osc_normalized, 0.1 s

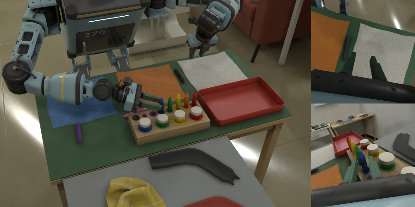R 595 68 843, 41 88 -25, 91 -42 1, 28. L 387 316 870, -34 0 -94, 0 100 -1, 37. Base. Camera 1518 -304 1731, -70 27 -67, 35 94 1

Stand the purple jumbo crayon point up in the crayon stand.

[-0.014, -0.028, 0.015, 0.000, 0.000, 0.000, 0.49, 0.000, 0.000, 0.000, 0.000, 0.000, 0.000, 0.33, 0.000, 0.000, 0.000]
